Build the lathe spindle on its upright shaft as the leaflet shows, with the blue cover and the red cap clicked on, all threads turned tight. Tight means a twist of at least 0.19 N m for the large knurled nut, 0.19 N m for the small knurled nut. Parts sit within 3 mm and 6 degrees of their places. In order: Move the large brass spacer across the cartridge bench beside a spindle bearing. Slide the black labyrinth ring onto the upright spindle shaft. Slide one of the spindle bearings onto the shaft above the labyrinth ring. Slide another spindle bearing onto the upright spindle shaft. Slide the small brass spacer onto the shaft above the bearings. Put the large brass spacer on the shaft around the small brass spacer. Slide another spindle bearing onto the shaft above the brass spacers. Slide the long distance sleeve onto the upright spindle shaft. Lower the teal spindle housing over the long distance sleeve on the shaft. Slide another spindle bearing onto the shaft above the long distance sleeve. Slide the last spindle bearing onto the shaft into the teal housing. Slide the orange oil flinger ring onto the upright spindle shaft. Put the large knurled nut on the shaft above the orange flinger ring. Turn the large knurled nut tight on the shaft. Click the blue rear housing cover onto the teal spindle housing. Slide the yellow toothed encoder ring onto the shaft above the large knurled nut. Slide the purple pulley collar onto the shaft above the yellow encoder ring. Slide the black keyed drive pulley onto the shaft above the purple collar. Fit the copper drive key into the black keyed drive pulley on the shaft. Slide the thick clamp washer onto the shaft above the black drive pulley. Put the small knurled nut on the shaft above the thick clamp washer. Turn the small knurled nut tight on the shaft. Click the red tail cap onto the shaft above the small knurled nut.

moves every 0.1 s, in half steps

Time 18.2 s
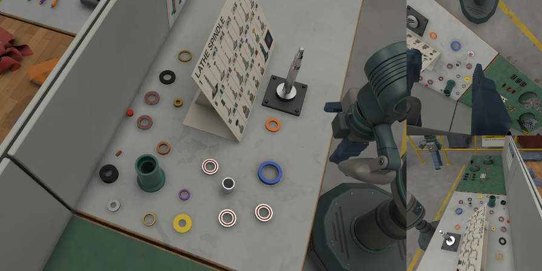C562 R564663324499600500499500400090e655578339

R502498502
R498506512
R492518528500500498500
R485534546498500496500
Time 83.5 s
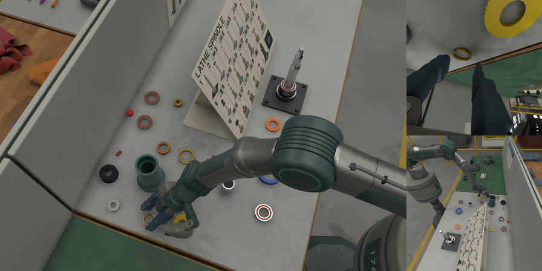C562 R457770315443576470533488407048e543641315

R488518498
R500504500
hold
R502498500
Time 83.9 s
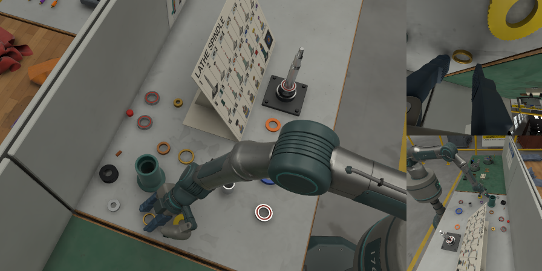C562 R456772315442576471533489406048e543644315

hold
R502498500
R499500504
R496504509
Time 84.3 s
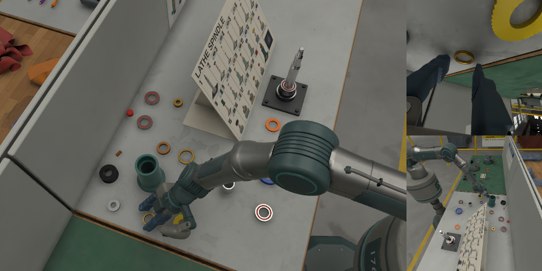C562 R455772316442576471533489406048e543645315

R499510506
R502512500
R502508498
R502504498500500502483
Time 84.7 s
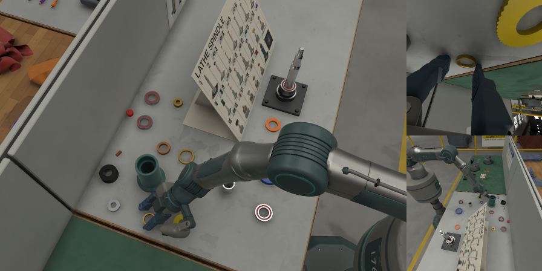C562 R455774317441576471533490406048e543648316

R502506498
hold
hold
hold
hold
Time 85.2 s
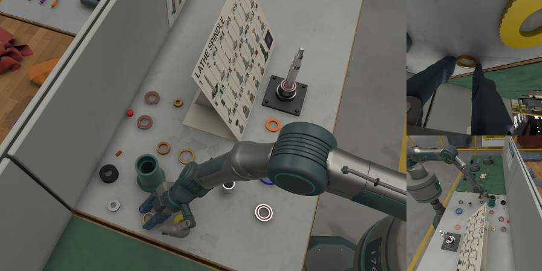C562 R454774318441575471533490406038e543648316

R506482493498500498493
R511460494
R534440505498500498500
R562436516497498495500
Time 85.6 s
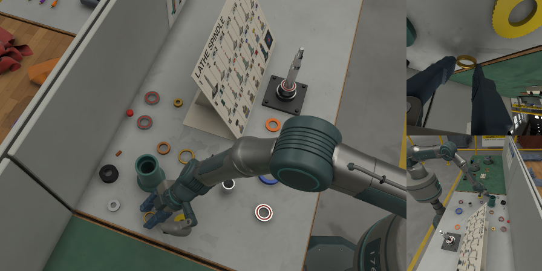C562 R457768317442576471533489406038e544640316

R581436532495498493500
R589442545495500493500
R587446562497500495500
R580448571496500497500
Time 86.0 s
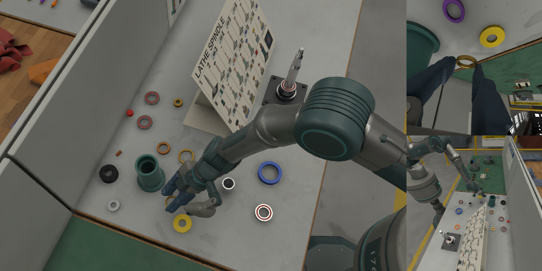C562 R473757326444577469532485406038e552624325

R575450578
R573452583498502500500
R573452585
R572454584498502500500
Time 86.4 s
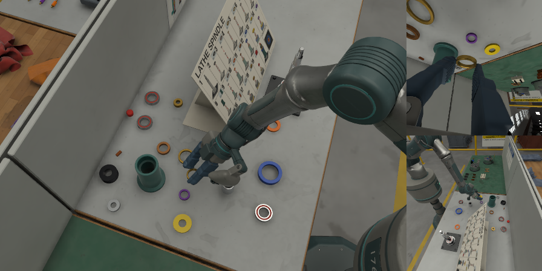C562 R489747343444577468531484406038e564615336

R573454583
R573454582500502500500
R574452582500504500500
R574452582
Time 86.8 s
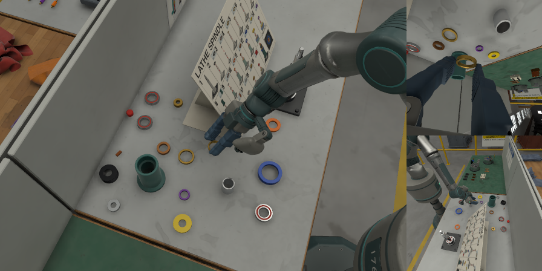C562 R506736364443576469529483406038e578608345

R575454581502502500500
R574454580502504502500
R573454580500504502500
R574452580502504502500
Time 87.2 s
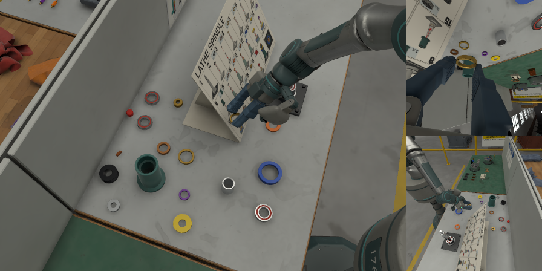C562 R523726382441576470527484405038e591603352

R577454579502504502500
R577454579502504500500
R577456579502504500500
R576456578502506502500
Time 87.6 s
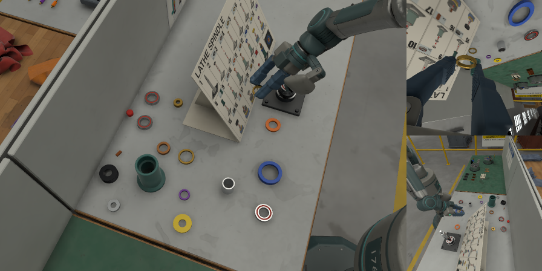C562 R539717400440575473524485404038e604600357

R578458578502506502500
R579458577504504500500
R579458577504504500500
R577460577504506500500
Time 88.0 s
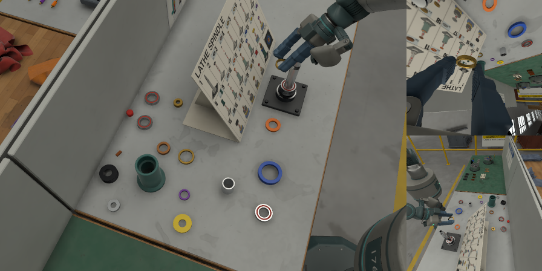C562 R556708417438575477521487403038e615601361

R573470571504506500500
R564484558502506500500
R545504539502504502500
R528518523
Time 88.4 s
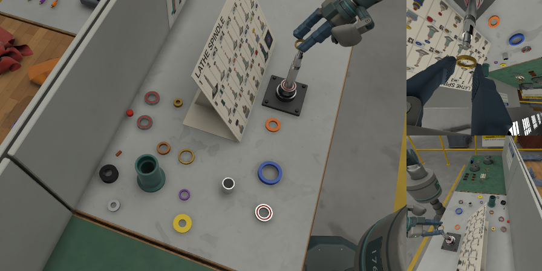C562 R570705431437575480517489402038e623605365

R514514508
R506504500
hold
hold
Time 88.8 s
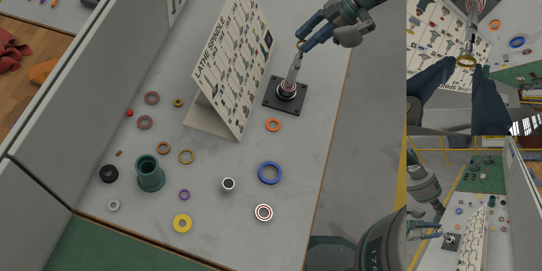C562 R571707432437575481517489402038e624607366

R500512496
R500530496
R500548496
R502556496
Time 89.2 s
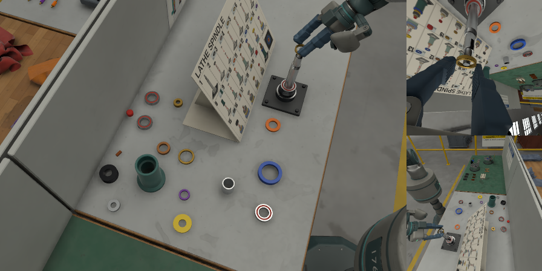C562 R571714432437575481517489402038e623611368

R502554496
R502546496
R502538498
R502530498
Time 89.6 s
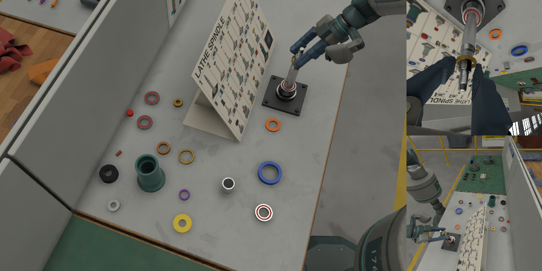C562 R571724432437575481517489402038e623617371

R502524498
R502522496
R502524496
R502532496
